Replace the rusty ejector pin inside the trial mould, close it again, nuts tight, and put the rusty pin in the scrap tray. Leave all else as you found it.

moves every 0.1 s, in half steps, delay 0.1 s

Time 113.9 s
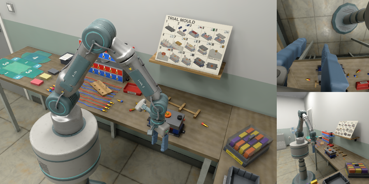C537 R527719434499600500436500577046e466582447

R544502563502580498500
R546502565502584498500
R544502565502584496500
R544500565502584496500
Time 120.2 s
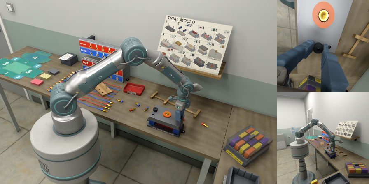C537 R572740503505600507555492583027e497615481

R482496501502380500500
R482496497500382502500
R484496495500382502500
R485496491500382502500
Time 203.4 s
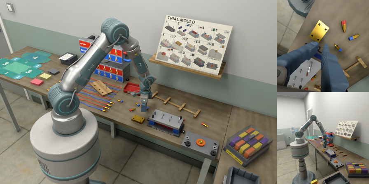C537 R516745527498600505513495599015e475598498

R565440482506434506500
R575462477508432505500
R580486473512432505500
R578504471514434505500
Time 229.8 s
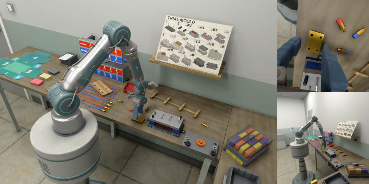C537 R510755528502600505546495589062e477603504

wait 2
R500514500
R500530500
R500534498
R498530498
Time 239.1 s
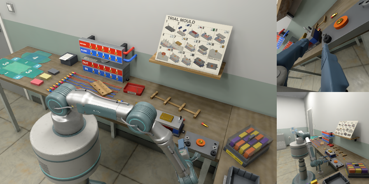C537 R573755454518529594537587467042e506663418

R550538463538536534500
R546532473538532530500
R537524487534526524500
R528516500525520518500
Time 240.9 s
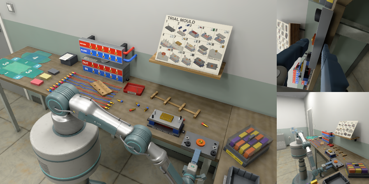C537 R592767452545501589499600499042e504695420

R505496518
R501494510
R498492502
hold
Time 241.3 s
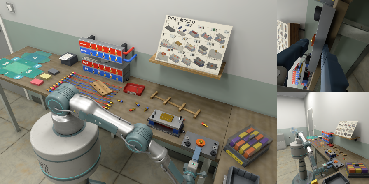C537 R593766455545501589498600499042e505695422

hold
R498494498500500500460
R498494498500500500460
R496494498500500500460
R496494500500500500469
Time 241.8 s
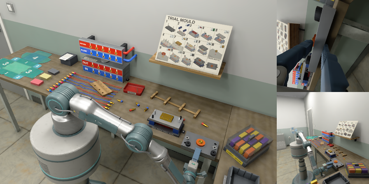C537 R593766455545501589498600499027e505694422

hold
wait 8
R496492500
hold
hold
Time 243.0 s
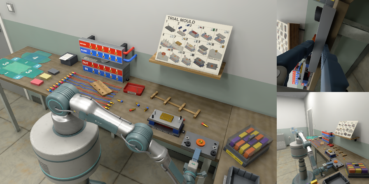C537 R593766455545502589498600499027e505694422

R496488500504500498500
R496484500
R496478500506500498500
R496472498508500495500
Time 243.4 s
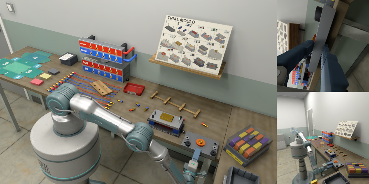C537 R593766455546502589498600499027e505693422

R496466498
R498462500512500493500
R498456500
R496452502
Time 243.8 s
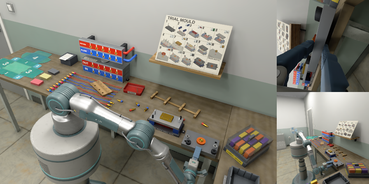C537 R593762455545501589498600500027e506689421

R498438500
R496428500508498495500
R494414502
R490408507
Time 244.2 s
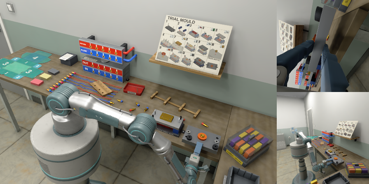C537 R593751455545501589498600499027e507678421

R485408513
R477412518
R462432531
R449454544508500495500
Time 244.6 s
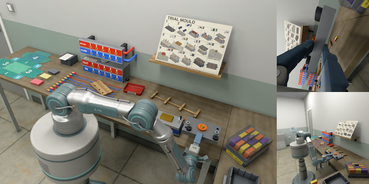C537 R589734458545501589498600499027e507658421

R439476554
R438484556
R438490554
R438490554
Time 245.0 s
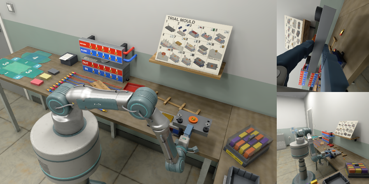C537 R577731470546502589499600499027e507645426

R438488554
R436488554
R436488554510498495500
R436490554
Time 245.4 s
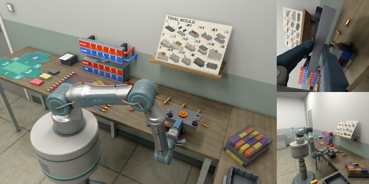C537 R564731481546502589499600499027e507639431

R436490554
R438490554
R443492550
R451498541
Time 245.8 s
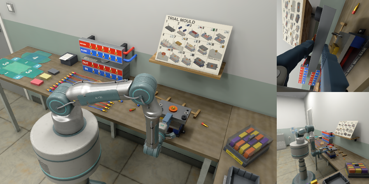C537 R551732493546501589499600499027e508637438

R466504526
R483508511
hold
R498492498
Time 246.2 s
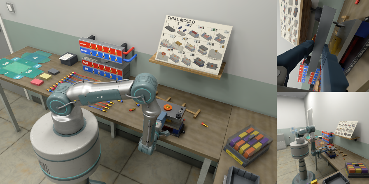C537 R546735498545501589499600499027e509639442

R496488500
R496490500512500495500
hold
R498488500512500493500
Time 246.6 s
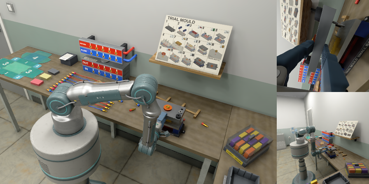C537 R546735498545500589499600501027e509640442

hold
hold
R498488500510502495500
hold
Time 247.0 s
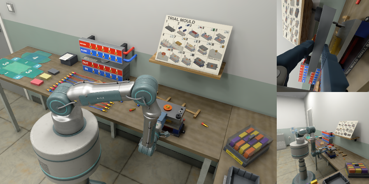C537 R546735498545498589500600502027e510641442

R496490500
R496490500508498495500
R498494500
R500500500506500498500
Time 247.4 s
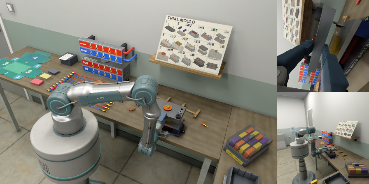C537 R546735498545498589500600502027e510641442

R498506500
R498510500
R498512500
R498510500
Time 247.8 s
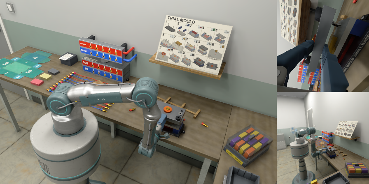C537 R546739498545499589499600501027e511644442

R496500500
hold
hold
hold
hold
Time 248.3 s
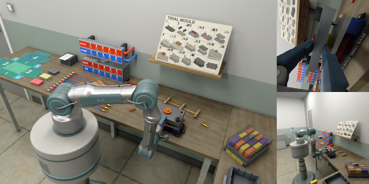C537 R546741498545499589499600501027e511647442

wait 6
R500488498
R500490498
R498494500508502495500
R496498500
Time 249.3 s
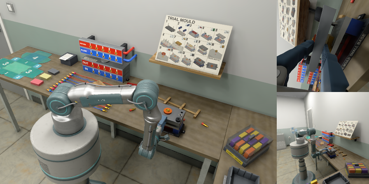C537 R546741498545499589499600501027e511647441

R498498500
R498498500
R498500500
R496502500
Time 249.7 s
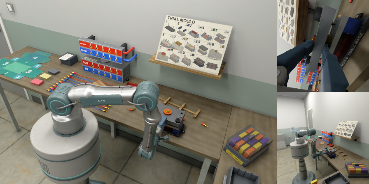C537 R546743498546499589499600501027e512649441

R498500498
R498498498
R498498498
R498500500
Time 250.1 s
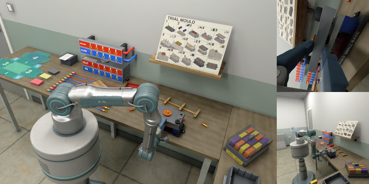C537 R546746498546499589499600501027e512651441

R498500500
R498500500
R498500500
R498500500
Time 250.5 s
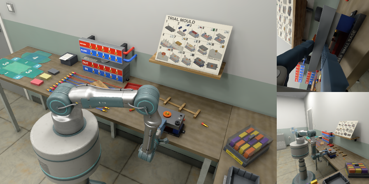C537 R546748498546499589499600501027e512654441

R498500500
hold
R498492500
hold
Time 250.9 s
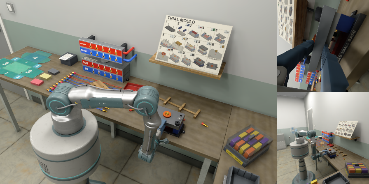C537 R546749498546498589500600503027e513655441

hold
hold
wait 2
R498500500496500502510
R498500500494500504500
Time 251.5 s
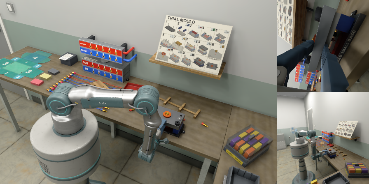C537 R546749498546499589500600501027e513655441

hold
R498500500
hold
hold
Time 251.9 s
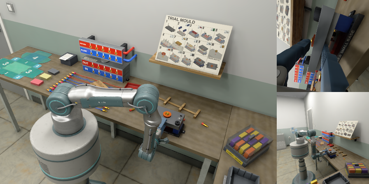C537 R547749498546502589498600499037e512653441

hold
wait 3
R496500500
hold
hold
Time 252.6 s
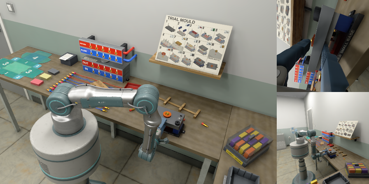C537 R546749498546502589498600499037e512653441

hold
R489498481
R480498465498498496500
R478492467495490478500
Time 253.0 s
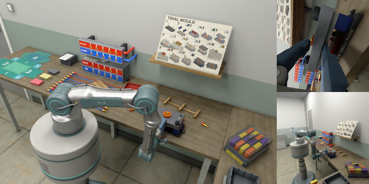C537 R546750498546502589498600499037e512654440

R477486482489480457500
R473480492484470435500
R470474494481462421500
R470470498480458417500
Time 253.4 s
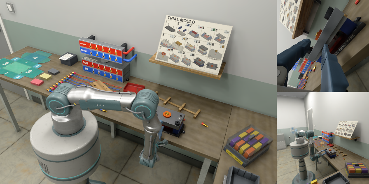C537 R541748492533498594528596493037e511654433

R470470502482458417500
R468470506484456417500
R470472506488454417500
R472472508493452418500
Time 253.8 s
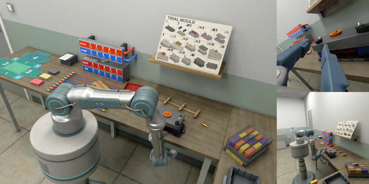C537 R536743492504500600575566497037e510649434

R475474510495450420500
R477474510497448422500
R477474510499444424500
R479476509501442426500
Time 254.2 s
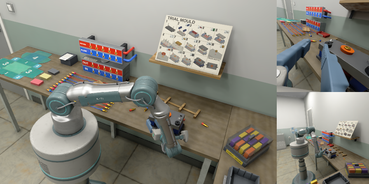C537 R530737494468516593595505532037e509640442

R483478509503440428500
R485480509505436431500
R487482509508434433500
R487482509508432435500
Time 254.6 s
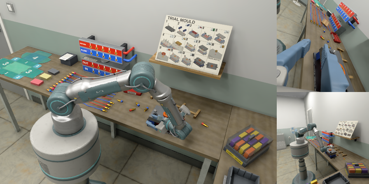C537 R527733496447537576567463564037e507629453

R489482509508430437500
R493482509510428439500
R497484510510426441500
R499488510510422445500
